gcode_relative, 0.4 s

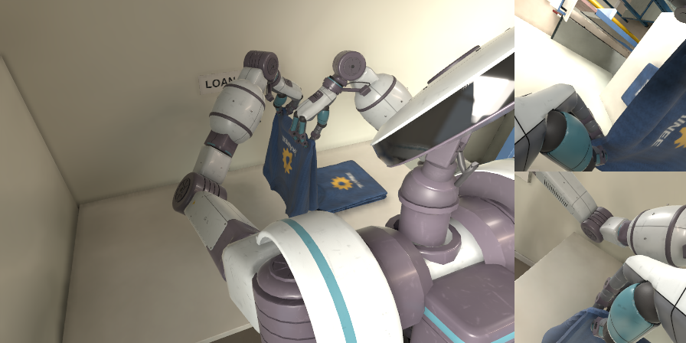R 578 -101 423, 0 0 -100, 1 100 0, 4, tips 22 48 151, 31 72 154, 6 73 153. L 791 -107 419, 40 0 -92, 1 100 1, 1, tips 18 -48 152, 25 -70 154, 5 -69 154. Base. Camera -162 339 959, 74 -27 -62, -34 -94 -1

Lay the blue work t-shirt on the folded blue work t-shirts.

T1 G91 G1 X0.0 Y0.0 Z0.0 A0.0 B0.0 C0.0 S0.0
T2 G91 G1 X0.0 Y0.0 Z0.0 A0.0 B0.0 C0.0 S0.0
M100 (base) 17.0 -26.2 0.0
